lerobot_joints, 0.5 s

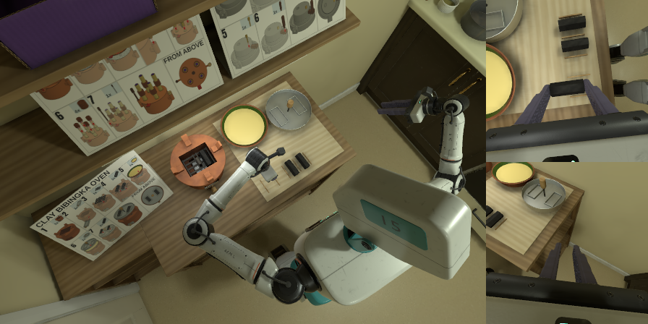R joints -14 53 55 112 -94 96 -27, 393 -493 194, 61 29 -74, 42 -91 -1, 26. L joints 79 33 -79 107 -93 81 -14, 428 42 99, 2 -28 -96, -100 -5 0, 74. Torso joints 385. Base. Camera 180 310 1229, 28 -16 -95, -51 -86 0
{"right_j1.pos": -14.4, "right_j2.pos": 53.4, "right_j3.pos": 55.3, "right_j4.pos": 111.6, "right_j5.pos": -94.3, "right_j6.pos": 96.5, "right_j7.pos": -26.5, "right_grip.pos": 21, "left_j1.pos": 79.3, "left_j2.pos": 32.8, "left_j3.pos": -79.5, "left_j4.pos": 107.0, "left_j5.pos": -93.3, "left_j6.pos": 81.3, "left_j7.pos": -14.2, "left_grip.pos": 58, "t1.pos": 385.2, "forward.pos": 0.0, "left.pos": 0.0, "turn_left.pos": 0.0}

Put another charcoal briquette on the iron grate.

{"right_j1.pos": -14.4, "right_j2.pos": 53.4, "right_j3.pos": 55.3, "right_j4.pos": 111.5, "right_j5.pos": -94.3, "right_j6.pos": 96.5, "right_j7.pos": -26.5, "right_grip.pos": 21, "left_j1.pos": 84.3, "left_j2.pos": 41.5, "left_j3.pos": -73.8, "left_j4.pos": 96.5, "left_j5.pos": -84.1, "left_j6.pos": 89.2, "left_j7.pos": -32.5, "left_grip.pos": 50, "t1.pos": 385.1, "forward.pos": 0.0, "left.pos": 0.0, "turn_left.pos": 0.0}
